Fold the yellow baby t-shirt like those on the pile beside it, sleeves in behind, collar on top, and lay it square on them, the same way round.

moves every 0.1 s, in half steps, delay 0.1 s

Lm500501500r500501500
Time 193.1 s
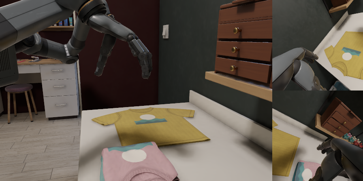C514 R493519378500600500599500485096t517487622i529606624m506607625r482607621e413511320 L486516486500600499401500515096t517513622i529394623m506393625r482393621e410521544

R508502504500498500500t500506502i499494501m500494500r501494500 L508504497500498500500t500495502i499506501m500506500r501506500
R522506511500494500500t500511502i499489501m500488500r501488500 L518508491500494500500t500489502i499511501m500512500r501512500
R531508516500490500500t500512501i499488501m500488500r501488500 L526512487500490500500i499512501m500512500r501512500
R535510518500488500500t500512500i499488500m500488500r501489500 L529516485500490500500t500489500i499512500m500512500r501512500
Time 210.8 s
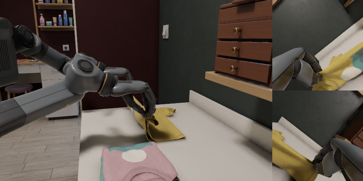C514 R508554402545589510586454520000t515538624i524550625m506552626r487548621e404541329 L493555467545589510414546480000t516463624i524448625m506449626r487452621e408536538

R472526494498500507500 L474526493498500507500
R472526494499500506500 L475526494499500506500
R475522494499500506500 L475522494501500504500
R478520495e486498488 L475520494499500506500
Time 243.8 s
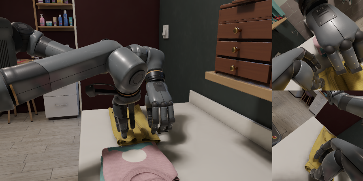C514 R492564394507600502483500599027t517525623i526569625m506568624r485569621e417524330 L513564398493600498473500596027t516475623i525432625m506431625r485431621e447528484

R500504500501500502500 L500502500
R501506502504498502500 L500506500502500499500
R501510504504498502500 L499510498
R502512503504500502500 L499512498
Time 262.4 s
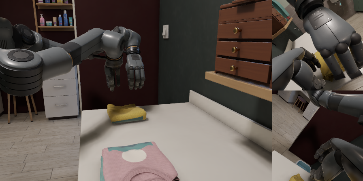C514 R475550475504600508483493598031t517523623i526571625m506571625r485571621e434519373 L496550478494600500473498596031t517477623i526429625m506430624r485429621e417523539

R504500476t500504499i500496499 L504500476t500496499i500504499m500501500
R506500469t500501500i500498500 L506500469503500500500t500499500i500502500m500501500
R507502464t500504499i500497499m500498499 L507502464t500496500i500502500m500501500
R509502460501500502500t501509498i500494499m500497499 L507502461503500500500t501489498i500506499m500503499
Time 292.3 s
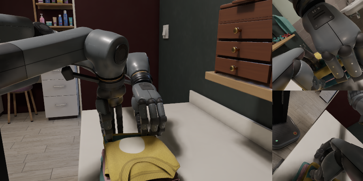C514 R484559375510597476485525596033t517522623i526571625m506571624r485571621e419515307 L505559378501597474472525593033t517478623i526428624m506428625r485429621e464532496

R497498510512498503500 L497498510511500504500
R496498511510500503500 L497500510510500503500
R497500512508500501500 L497500512510500503500
R497500515508500501500 L496500514508502504500
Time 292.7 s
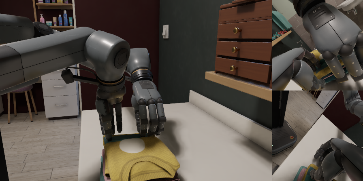C514 R483559378508599485484516597032t517522623i526571625m506571624r485571621e418517306 L505559380499598483472516595032t517478624i526429624m506429625r485429621e466529495

R497500515510500503500 L497498515508502504500
R495498517510500503500 L495498517508500501500
R495496517 L495496517507500502500
R495492517506500501500 L495494517507500502500
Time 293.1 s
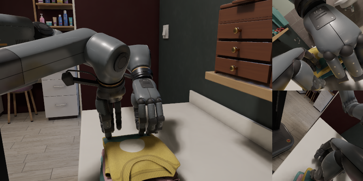C514 R482559382507599492484509598032t517522623i526571625m506571624r485571621e418519307 L503559384497599490472509596032t517477624i526429624m506429625r485429621e467527496

R497488515 L497488515
R497484515506498501500 L497484515504500502500
R497478515 L496476514504502502500
R497470512504500502500 L497468512504502502500
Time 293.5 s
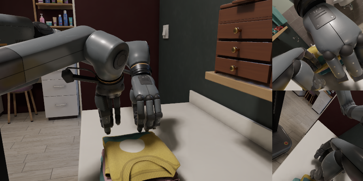C514 R482556385506600496483505598032t517522623i526571625m506571624r485571621e418519307 L503557387495600493472506596032t517477624i526429624m506429625r485429621e467525498

R496464511506500501500 L499464511504500502500
R497462510506500501500 L497462510506500501500
R499466506 L498464504
R500472503503500500500 L498470501504500502500
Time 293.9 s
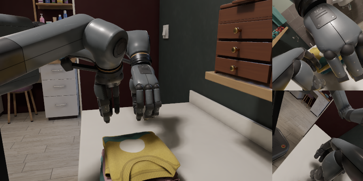C514 R481549387506600499483502599032t517522623i526571625m506571624r485571621e420517308 L502549390495600496472502596032t517477624i526429624m506429625r485429621e468521498

R500482500 L500482500
hold
hold
hold
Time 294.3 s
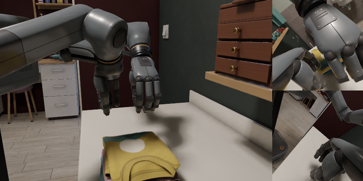C514 R481545388506600501483500599032t517522623i526571625m506571624r485571621e420516308 L502545390494600498472500596032t517477624i526429624m506429625r485429621e469519498

R498492494501506502500t500498500i500503500m500503500r500503500 L497494515499496498500t500503500i500497500m500497500r500497500
R494484487501510502500t500492500i501508500m500509500r499508500 L494488528499492498500t500509500i501491500m500491500r499491500
R492480483501512502500t500487500i501513500m500514500r499513500 L492484535499490498500t500514500i501486500m500486500r499487500
R492480481503514500500t500483500i502516500m500516500r499516500 L493482536499490498500t500517500i502484500m500484500r499484500
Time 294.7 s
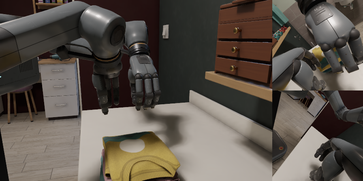C514 R480543386505600501488500599042t517518623i526576625m506576625r485576621e419515306 L502543394495600497469501595043t517483624i526423625m506423625r485423621e468519501

R494478477503516500500t500482500i502517500m500517500r498517500e473476483 L493482539499488498500t500518500i502483500m500483500r498483500
R494478477501516502500t500482500i502517500m500517500r498517500 L491480540500488500500t500518500i502483500m500483500r498483500
R493474475501518502500t500483498i501513499m500517500r499514500 L491478543500486500500t500516498i501485499m500483500r499486500
R492474473503520500500i501508499 L490478549499484498500
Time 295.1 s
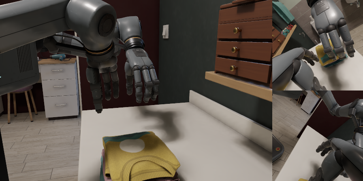C514 R479537380504600502502498600092t516493623i529601625m506601625r483600621e411510302 L500539404496600496459503591093t517508623i529398625m506398625r483399621e464517511

R493474469503522500500i501506499r499506500 L488478553500484497500i500496499r499494500
R494474467503524500500r500504500 L488478556500482497500e470482552
R496476463501526502500 L488480558498480497500e464480554
R498480458503528500500 L485482561498480497500
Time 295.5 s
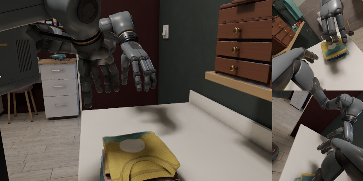C514 R477532374505600504518496598096t516488622i529605624m506607625r482607621e404506299 L498534414499600494448505585096t517512622i529394624m506393625r482393621e459515520

R499482457503530500500 L483484562499478498500
R499484454503530500500 L485484561500476497500
R501484453506532501500 L483484562500476497500
R501486453504532499500 L483486559500478497500e448478544
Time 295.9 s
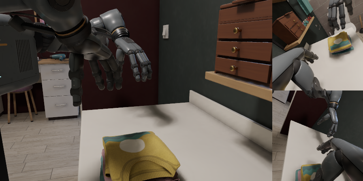C514 R477528364506600505540493591096t516488622i529605624m506607625r482607621e392497297 L495531428503600493434507575096t517512622i529394624m506393625r482393621e449511532

R501490466502522499500 L485490535502488496500e477550506
R501494482500512500500 L493494523500492497500e497632461
R503498485501510502500 L503496520499492498500e503670421
R503498485501510502500 L503496520502492499500e500672382
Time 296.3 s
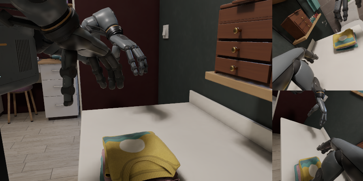C514 R477526358507600506553491584096t516488622i529605624m506607625r482607621e383488297 L492528436506599492427510567096t517512622i529394624m506393625r482393621e443522534

R500496484502510499500 L497498522500490500500e493652357
R498494484502508499500e484482505 L495498522500490500500e487612359
R499496486500510500500 L493500521503492500500e487578365
R504494476502518499500 L494500518504492502500e487550388
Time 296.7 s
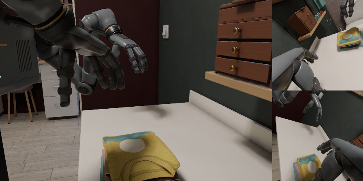C514 R478525354508599507559490580096t516488622i529605624m506607625r482607621e379483298 L492527441508599491422512562096t517512622i529394623m506393625r482393621e440554507

R504492461502524499500 L496502511e494524435
R501492469502520499500
R500496490
L502500499500500500500
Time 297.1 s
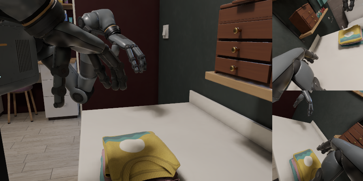C514 R478524348510599507570488570096t516488622i529605624m506607625r482607621e375489297 L491527443507599493420510560096t517512622i529394623m506393625r482393621e439561492

hold
hold
R499500498
hold
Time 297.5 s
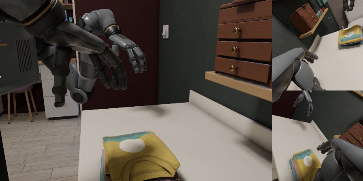C514 R478524348509599507570488571096t516488622i529605624m506607625r482607621e375489297 L491527443507599492420510559096t517512622i529394623m506393625r482393621e439561492

hold
hold
hold
hold
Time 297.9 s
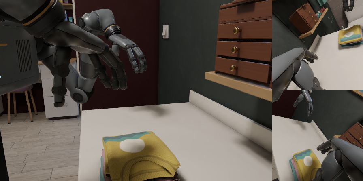C514 R478524348509599507570488571096t516488622i529605624m506607625r482607621e375489297 L491527443507599492420510560096t517512622i529394623m506393625r482393621e439561492

hold
hold
hold
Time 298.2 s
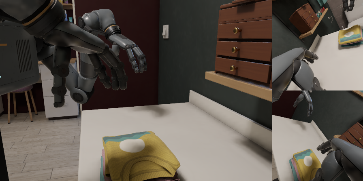C514 R478524348509599507570488571096t516488622i529605624m506607625r482607621e375489297 L491527443507599492420510560096t517512622i529394623m506393625r482393621e439561492

hold
hold
hold
hold
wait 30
done
